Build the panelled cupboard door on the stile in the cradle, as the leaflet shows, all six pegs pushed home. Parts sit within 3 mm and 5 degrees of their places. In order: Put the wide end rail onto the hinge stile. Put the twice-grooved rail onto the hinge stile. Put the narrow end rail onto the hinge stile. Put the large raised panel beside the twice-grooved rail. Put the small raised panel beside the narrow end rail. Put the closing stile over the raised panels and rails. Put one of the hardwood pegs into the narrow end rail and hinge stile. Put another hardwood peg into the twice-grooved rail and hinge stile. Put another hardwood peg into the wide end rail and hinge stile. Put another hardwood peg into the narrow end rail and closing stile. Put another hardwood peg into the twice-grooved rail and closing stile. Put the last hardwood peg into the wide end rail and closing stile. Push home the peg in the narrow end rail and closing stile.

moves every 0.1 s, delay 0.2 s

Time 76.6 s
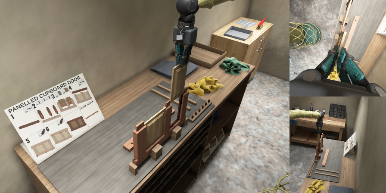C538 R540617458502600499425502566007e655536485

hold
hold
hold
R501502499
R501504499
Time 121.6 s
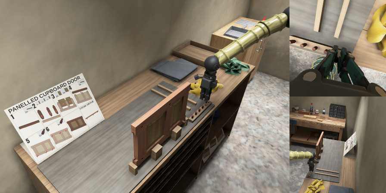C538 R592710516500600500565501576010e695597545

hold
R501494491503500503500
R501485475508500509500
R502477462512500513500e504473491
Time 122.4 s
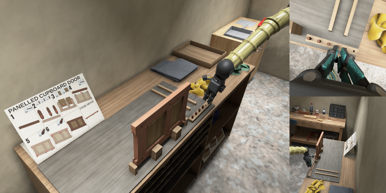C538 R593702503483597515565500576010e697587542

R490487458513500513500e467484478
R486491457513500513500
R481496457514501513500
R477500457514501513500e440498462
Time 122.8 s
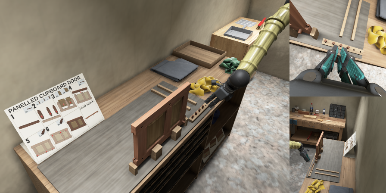C538 R590694483462586534565498576010e687578533

R474502456514501513500
R473505458514500514500
R471506460514500514500
R470509462513500514500
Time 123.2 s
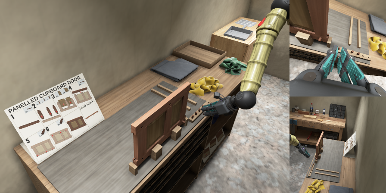C538 R582694467449571549567497574010e662577517

R469511464513500514500e446524448
R469513467513499514500e451530448
R468514469512498515500
R467515470512498515500
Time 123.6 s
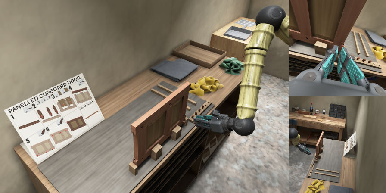C538 R567699448435545561568497574010e637583493

R467516471512498515500
R467516472512498515500
R468515475511498514500e475537454
R472512483509499511500e483530467
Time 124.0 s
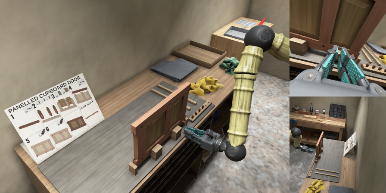C538 R553705435426519565566499575010e620597471

R478507495506499507500
R484503504
R489501508501500500500
R493500507
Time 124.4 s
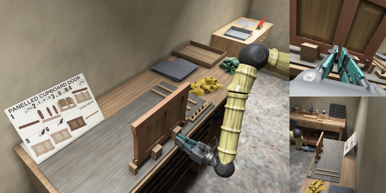C538 R542710429424501565565501576010e612609455

R497500504
R499500502
hold
R500500501
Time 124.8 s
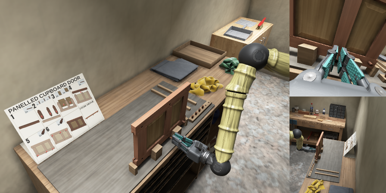C538 R540710431424501565565500576010e612610455

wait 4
R494499504501500501500
R489499507
R489499508500500501500
R492500506
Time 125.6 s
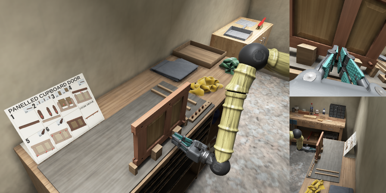C538 R539710432424500565565500576010e612610455

R496499504
hold
R500499500
hold
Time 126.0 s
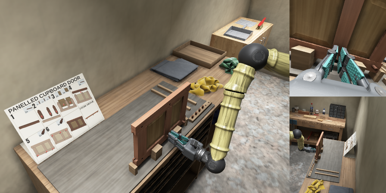C538 R535710434424500565565500576010e612610456

R499499500
R496499503
R493499506
R494499506
R496499504
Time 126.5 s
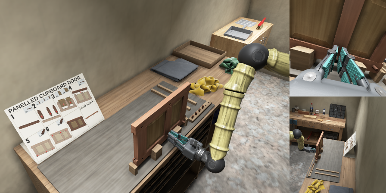C538 R535710434424500565565500576010e613610456

R497499502
R498499502
R498499502
hold
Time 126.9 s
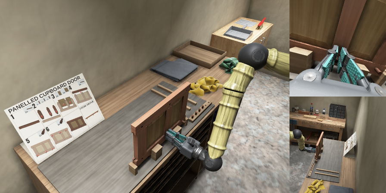C538 R532710437424500565565500576010e613610457

hold
R498499502501500501517
Re500502502
R499500501500500500500
hold
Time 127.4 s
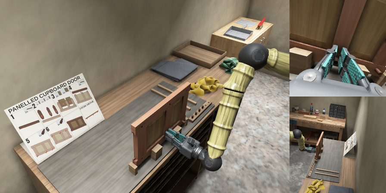C538 R532709437424499565565500576022e613610456

hold
hold
R512500491
R525499484499501499500
R530496489496503495500
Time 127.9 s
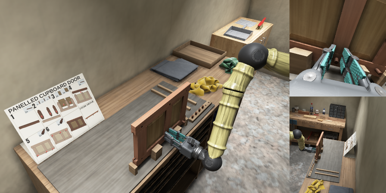C538 R532709437424500565565500576027e613610457

R528493502493505491500e508472505
R526492514491506489500e512467512
R525492518490507487500
R522494520489506486500
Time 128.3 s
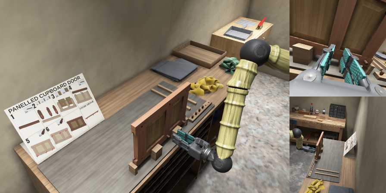C538 R543708434427508568568500574028e614604458

R520497519488505487500
R519499519487504487500
R517500518487503487500
R516500518487503487500e525488543
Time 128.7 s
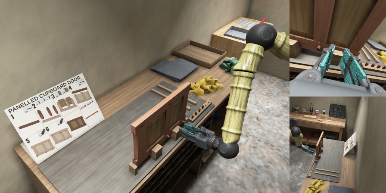C538 R553706442436532570573497568028e622593470

R516500518487503487500e526492543
R516501520486502487500
R516501521486502487500
R516500523487501487500
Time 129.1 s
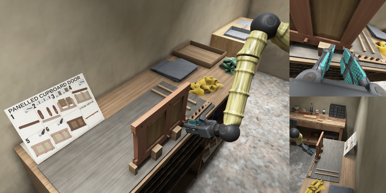C538 R560706450448556564575495566028e632589488

R516501526487500488500
R516501530486500488500e538501544
R516501533486500488500e540504544
R516501537486499488500e542505542
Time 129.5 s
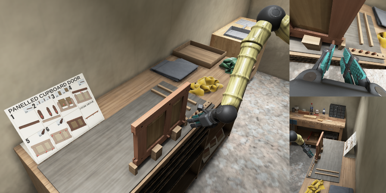C538 R566706460461576552575494566028e645586505

R517501539486498488500e544505540
R518501542486497489500e545511539
R517501545486496489500e546515538
R517502547486496489500e544517534
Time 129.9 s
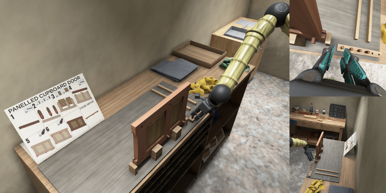C538 R573706475475591534573494568028e662588523

R517502547486496489500e540518529
R517503546486497490500e536520525
R515504541488497491500e528519519
R510507529492497493500e516516512
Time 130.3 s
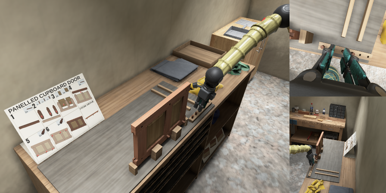C538 R580707495489598514568497573028e681595538

R505508515496498496500
R502507504
R500504500
R500502499
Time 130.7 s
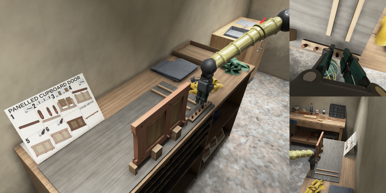C538 R585710509499600500565501576028e689602544

hold
hold
hold
R500505499
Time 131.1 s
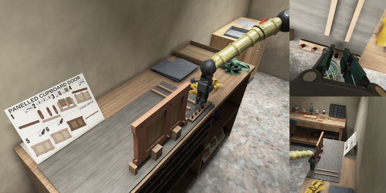C538 R585711509499600500565500576028e689602544

R501512499
R501516499499501499500
R501515500
R501509500500500500500
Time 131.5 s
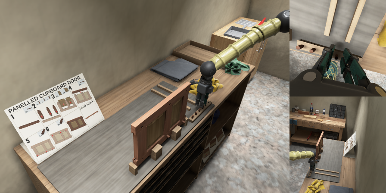C538 R585715509499600500565500576028e688603544

hold
hold
R500499499500500500472
hold
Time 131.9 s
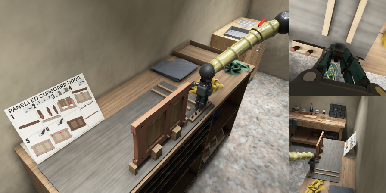C538 R586718509500600500565500576028e687604544

hold
R500499500
R500498500
R500492500e505500502
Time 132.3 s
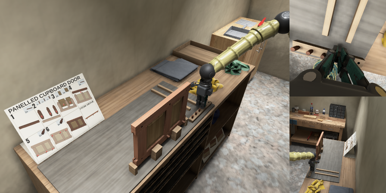C538 R585718509500600500565500576011e687604544

R500485499
R500481499
R500482499
R500489499
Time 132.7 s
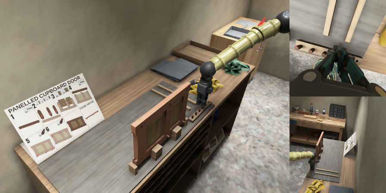C538 R586715509500600500565501576011e688604544

hold
hold
hold
R505498478501499507500e510500504
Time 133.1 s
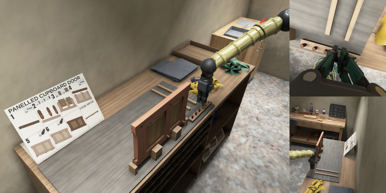C538 R585710509500600500565500576010e689601544

R509495456501498515500
R509493448502498518500
R504494449502498518500e506494500
R498497451503498517500e497497498
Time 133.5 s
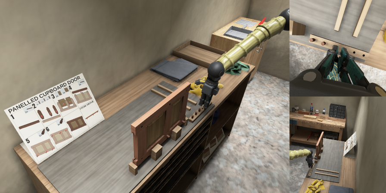C538 R588709498486599501563508577010e693600545

R494498453504499517500e487500495
R489497454505499516500e478501492
R484497454506499516500e470504489
R478498455507499516500e461509485
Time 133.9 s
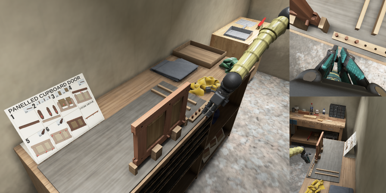C538 R587707479465593505559518579010e691598544

R474499457508500516500e454511480
R469499459510501516500e448514475
R466500460511501516500
R463500461511502515500
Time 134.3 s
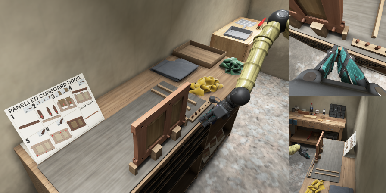C538 R578707458442580515553523582010e675601537

R462500461511502514500
R462501461512503513500
R462501461513503513500
R462501461513504512500
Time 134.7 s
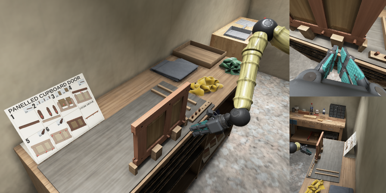C538 R564707443429565526550522584010e651606521

R462501461513504512500
R462501462513505511500e457519439
R462502462513505510500
R462503463513506510500
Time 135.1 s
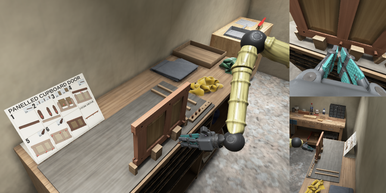C538 R546707424420543541552515584010e629612496

R462503463513506509500
R462502463513507509500e475524433
R462502463513507509500e479528432
R463502465513506508500e484527434
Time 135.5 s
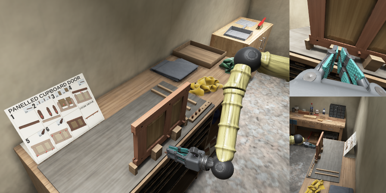C538 R530708408419523554557508582010e614620469

R465501469512506507500
R473501482508504505500e494513453
R480500496504502503500e496500470
R486499505e499495485
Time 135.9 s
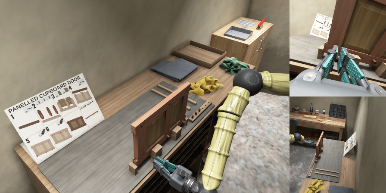C538 R515710393424504564564501576010e608632441

R490499507e500497496
R494500506e500500502
Re500500502
R499499502501500500500
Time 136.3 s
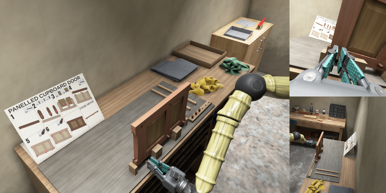C538 R509710395424501565565501576010e607632432

hold
R500499500
hold
hold
hold
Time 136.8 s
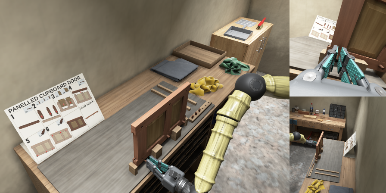C538 R508710395424501565565500576010e607632433

R495499503
R491499507
R491500508
R492500507
R496500504
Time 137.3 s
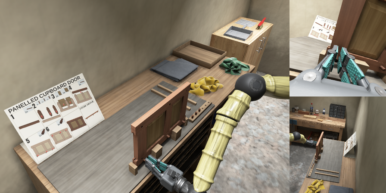C538 R507709396424501565565500576010e607632433

hold
hold
hold
R496499503
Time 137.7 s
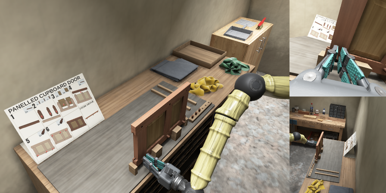C538 R505710399424501565565500576010e607632433

R492499506
R493499506e500503503
R496500504e499504505
R498499503e500503503
